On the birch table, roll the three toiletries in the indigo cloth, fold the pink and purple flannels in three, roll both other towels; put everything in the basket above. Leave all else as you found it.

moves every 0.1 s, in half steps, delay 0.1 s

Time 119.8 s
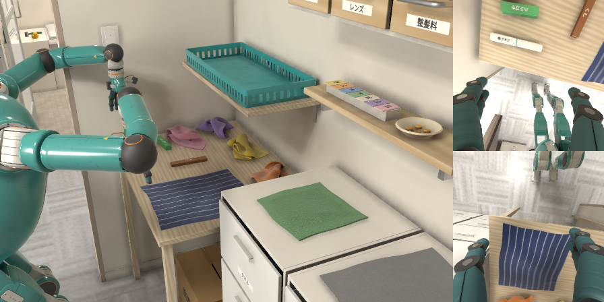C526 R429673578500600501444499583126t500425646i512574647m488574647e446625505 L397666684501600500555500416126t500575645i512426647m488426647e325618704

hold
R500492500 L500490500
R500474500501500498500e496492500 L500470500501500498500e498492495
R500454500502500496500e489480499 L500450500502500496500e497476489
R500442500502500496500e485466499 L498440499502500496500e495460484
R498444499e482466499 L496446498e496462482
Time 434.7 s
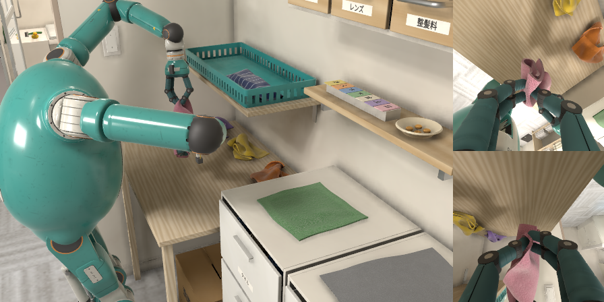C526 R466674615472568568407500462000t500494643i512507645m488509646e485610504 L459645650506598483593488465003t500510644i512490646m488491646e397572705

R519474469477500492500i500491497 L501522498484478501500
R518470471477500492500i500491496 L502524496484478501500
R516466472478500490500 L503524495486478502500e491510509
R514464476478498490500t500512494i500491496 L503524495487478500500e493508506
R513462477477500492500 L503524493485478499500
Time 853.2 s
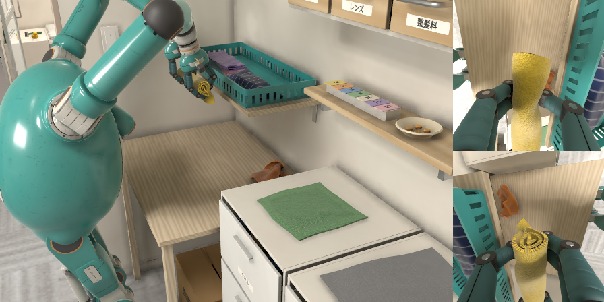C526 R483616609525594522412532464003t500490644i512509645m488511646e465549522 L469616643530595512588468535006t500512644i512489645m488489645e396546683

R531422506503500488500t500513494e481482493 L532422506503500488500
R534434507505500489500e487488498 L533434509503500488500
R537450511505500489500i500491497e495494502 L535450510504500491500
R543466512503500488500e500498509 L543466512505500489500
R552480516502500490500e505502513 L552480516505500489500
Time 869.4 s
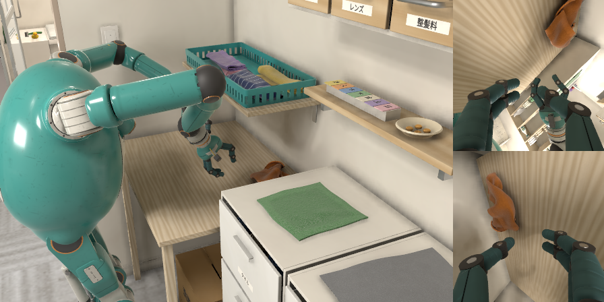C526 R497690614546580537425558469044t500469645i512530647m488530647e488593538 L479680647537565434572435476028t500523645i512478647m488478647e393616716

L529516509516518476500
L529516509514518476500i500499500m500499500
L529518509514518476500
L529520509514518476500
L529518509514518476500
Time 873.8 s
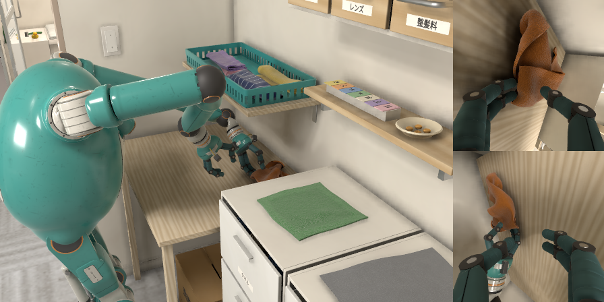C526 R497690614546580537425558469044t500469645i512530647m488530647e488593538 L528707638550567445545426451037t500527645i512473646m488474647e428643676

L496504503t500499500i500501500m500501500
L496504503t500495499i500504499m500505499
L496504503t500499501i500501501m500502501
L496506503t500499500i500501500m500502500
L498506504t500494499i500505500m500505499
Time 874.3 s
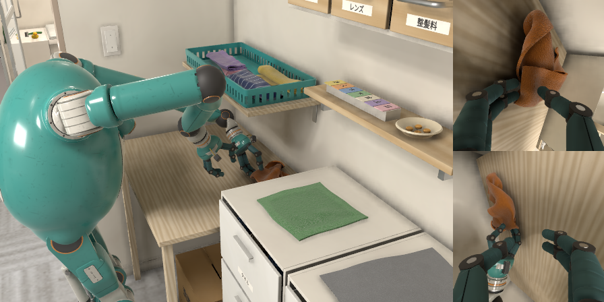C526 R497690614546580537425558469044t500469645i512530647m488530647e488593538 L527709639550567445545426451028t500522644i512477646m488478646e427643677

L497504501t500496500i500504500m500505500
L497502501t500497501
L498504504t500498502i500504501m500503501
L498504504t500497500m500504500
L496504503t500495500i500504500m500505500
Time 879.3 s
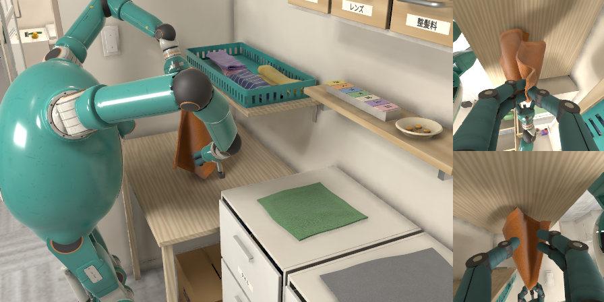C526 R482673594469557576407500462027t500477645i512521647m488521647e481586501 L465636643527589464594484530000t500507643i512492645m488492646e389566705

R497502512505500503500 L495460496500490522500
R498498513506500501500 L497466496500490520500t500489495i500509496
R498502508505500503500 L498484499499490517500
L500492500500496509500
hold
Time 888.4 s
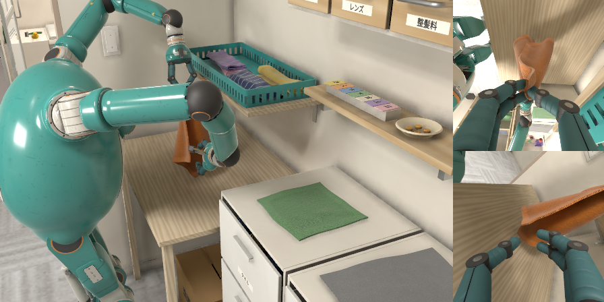C526 R476677604459542581530422555027t500477645i512521647m488521647e486594512 L464629643515593465593500538000t500506643i512492645m488492646e392563701

R495502506487512527500e502508501
R495504506487512527500e503506508
R496500509487512527500e504500515
R493504510486510529500e505506513
R493504510486510529500e503510508
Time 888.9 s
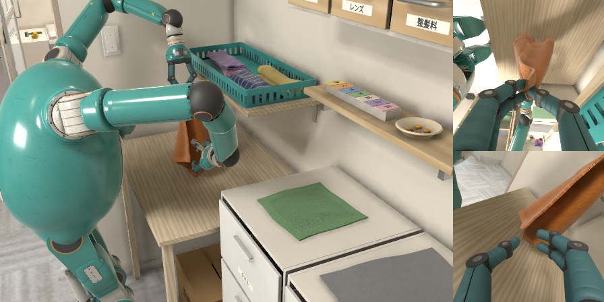C526 R474678606457542580555442560027t500477645i512521647m488521647e487596514 L464629643514593465593500538000t500506643i512492645m488492646e392563702

R493502510487512527500e502506510
R494504508487512527500
R494506508487512527500
R496502509487512527500e503508504
R495502506487512527500
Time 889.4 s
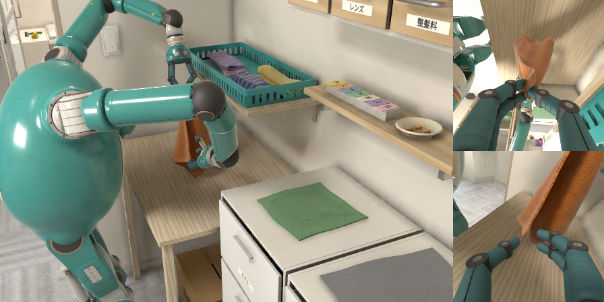C526 R472679609455540580574467559027t500477645i512521647m488521647e488597517 L464629643515593465593500538000t500506643i512492645m488492646e392563702

R496502505487512527500
R497502505487512527500e501504507
R498502504486512529500e500510500
R499502502489510528500
R499500502492506516500
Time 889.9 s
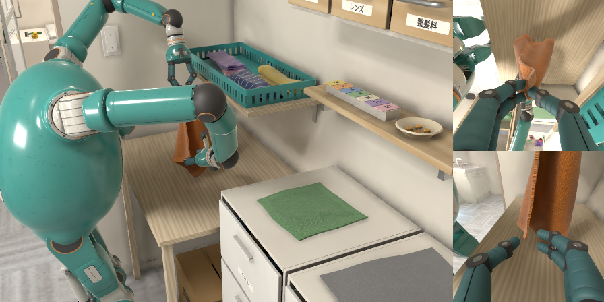C526 R471679610453538580585496552027t500477645i512521647m488521647e488598518 L464629643515593465593500538000t500506643i512492645m488492646e392563701

hold
R500500500
L500500500
hold
hold
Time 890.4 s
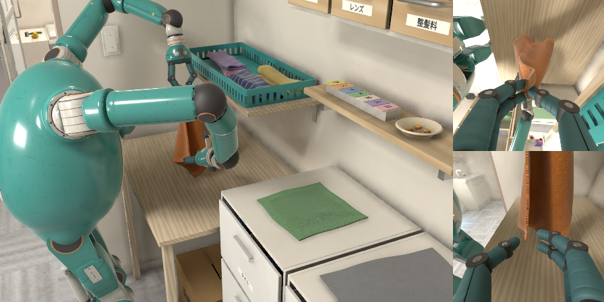C526 R471679610453538580586501551027t500477645i512521647m488521647e488598519 L464629643515593465593500538000t500506643i512492645m488492646e392563701

R495502506t500501500
R491504514
R485508522503500499500
R481510526i500499500m500499500
R480512528t500503499i500497499m500497499
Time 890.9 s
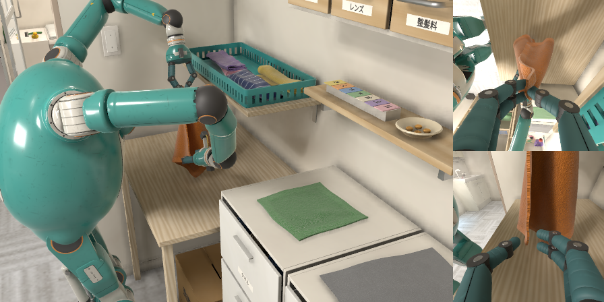C526 R468681615453537580586500551026t500478645i512521647m488521647e489601521 L464629643515593465593500538000t500506643i512492645m488492646e392563701

R480512528t500500501i500499500m500499500
R484508524
R489506515
R495502506
R499500502
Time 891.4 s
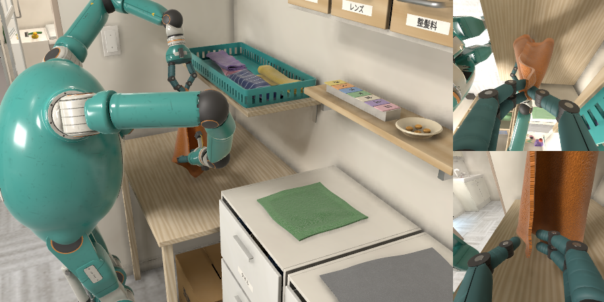C526 R465683620453537580586500551024t500478646i512520647m488520647e489604524 L464629643515593465593500538000t500506643i512492645m488492646e392563701

hold
Rt500504499i500498500m500498500
Rt500509497i500495498m500495498
Rt500504498i500498499m500498499
Rt500508497i500494498m500494498
Rt500498501i500502501m500502501
Rt500503500i500498500m500498500
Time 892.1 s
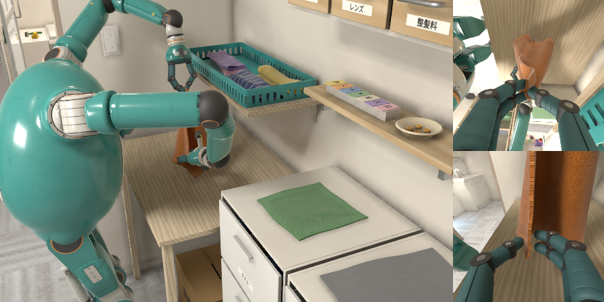C526 R465683620453537580586500550012t500486643i512515645m488515645e490604524 L464629643515593465593500538000t500506643i512492645m488492646e392563701

Rt500507498i500495499m500495499
Rt500499500i500500501m500500501
Rt500504499i500496499m500496499
Rt500494503i500502502m500502502
Rt500497502i500501501m500501501
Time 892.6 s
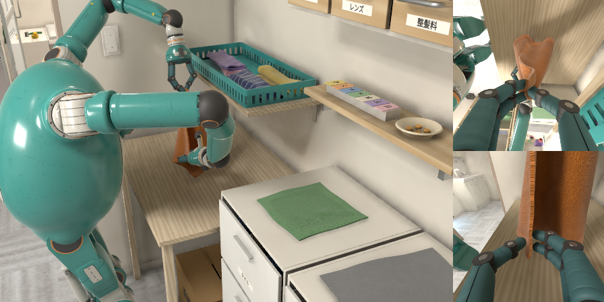C526 R465683620453537580586500550008t500488643i512513646m488513646e490604524 L464629643515593465593500538000t500506643i512492645m488492646e392563701

Rt500502500i500497500m500497500
Rt500501500i500499500m500499500
Rt500507497i500494498m500494498
Rt500499501i500500501m500501500
Rt500503499i500497499m500497499
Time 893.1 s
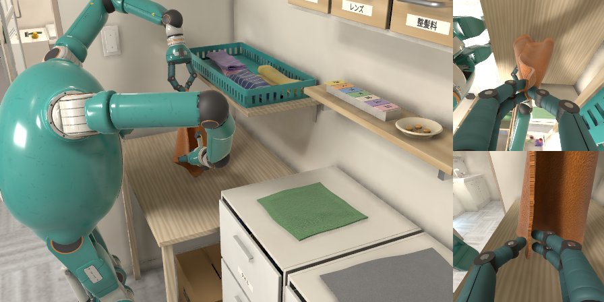C526 R465683620453537580586500550004t500490643i512511646m488511645e490604524 L464629643515593465593500538000t500506643i512492645m488492646e392563701

Rt500507498i500494498m500493498
Rt500513494i500489495m500489496
Ri500490496
Rt500511495m500491497
hold
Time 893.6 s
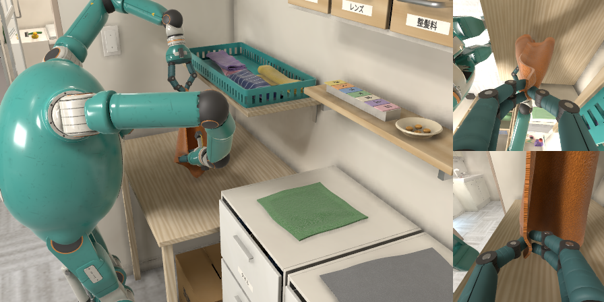C526 R465683620453537580586500550000t500492643i512509645m488508645e490604524 L464629643515593465593500538000t500506643i512492645m488492646e392563701

hold
hold
Ri500490496m500491496
hold
hold
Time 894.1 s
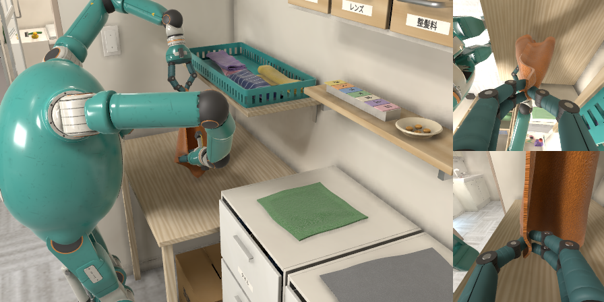C526 R465683620453537580586500550000t500492643i512509645m488508645e490604524 L464629643515593465593500538000t500506643i512492645m488492646e392563701

hold
hold
hold
hold
hold
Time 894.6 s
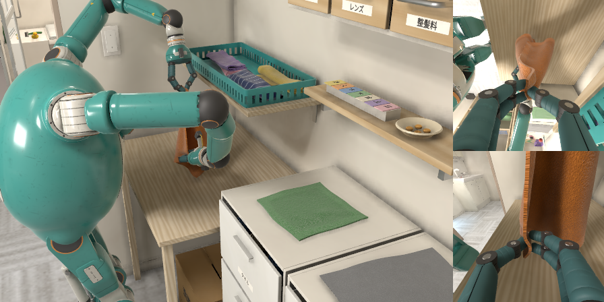C526 R465683620453537580586500550000t500492643i512509645m488508645e490604524 L464629643515593465593500538000t500506643i512492645m488492646e392563701

hold
hold
hold
hold
hold
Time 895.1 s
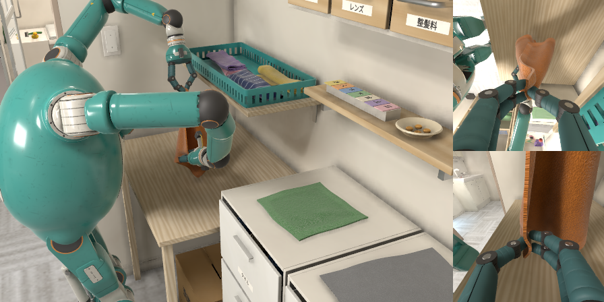C526 R465683620453537580586500550000t500492643i512509645m488508645e490604524 L464629643515593465593500538000t500506643i512492645m488492646e392563701

hold
hold
hold
hold
hold
hold
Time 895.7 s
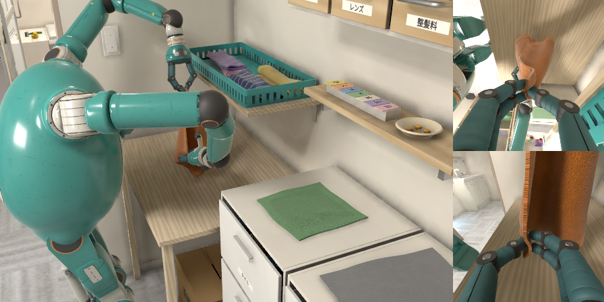C526 R465683620453537580586500550000t500492643i512509645m488508645e490604524 L464629643515593465593500538000t500506643i512492645m488492646e392563701

hold
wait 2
R502496496497506488500 L499500502
R502492490495510478500 L499502502
R505486480493510472500 L498504504
R508482473493510472500 L497508507
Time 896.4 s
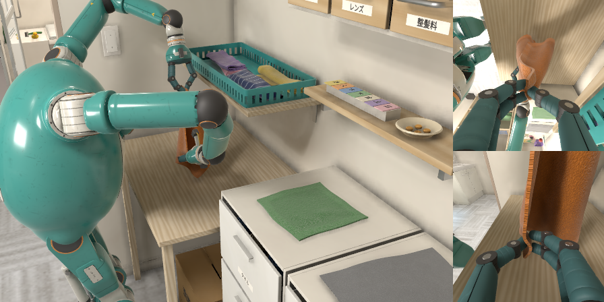C526 R466681618464546581588489545000t500492643i512509645m488508645e488602517 L463630643515593465593500538000t500506643i512492645m488492646e392563702

R513474468493510472500 L496510509
R514472465492510474500t500511495 L496512509
R514468465493510472500 L496512509
R514466465493510472500 L496514509
R515464467494510475500 L496514509
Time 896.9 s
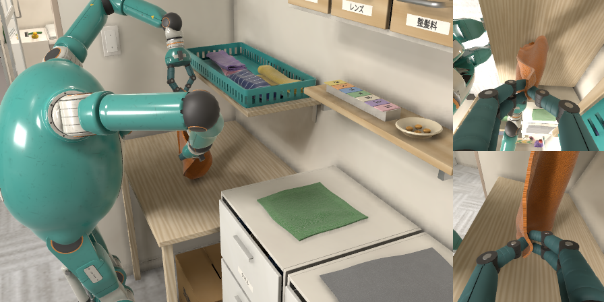C526 R470673608486558581587468538000t500492643i512509645m488508645e483597500 L462633646514593465593500538000t500506643i512492645m488492646e391565703

R515462469492512474500t500511495 L498514510
R514456471483512479500 L498516510498498499500
R515448474475512484500 L496520509496498498500
R516440476469512485500 L495524511496500498500
R516436476468512487500 L496528509496500498500e497508505
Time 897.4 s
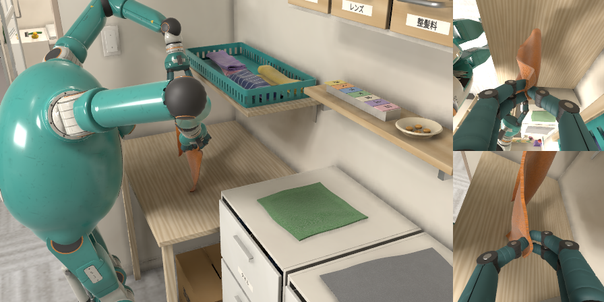C526 R475660600507572569584458535000t500493643i512508645m488508645e476580495 L461638648515592464592500538000t500506643i512492645m488492646e389568706

R513432482468512487500 L497530505496500498500
R510432489468512487500 L498534504495500497500
R509430500467510491500 L499542502485500495500
R506430510463506498500m500490496 L502550496476500491500
R502434514463506503500 L502556490475500488500
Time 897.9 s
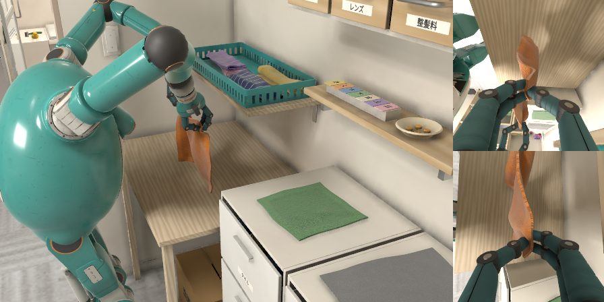C526 R478642597520588542583462540000t500492643i512508645m488508645e467557505 L461649648519586453592500538000t500506643i512492645m488492646e388575710

R501438516465504503500 L505556485473500487500
R500444518471500504500 L511558472472500489500
R500452520477496507500 L514558465474500490500
R500462520480492508500 L513548464476500491500
R499472517482492509500 L512536470477498489500
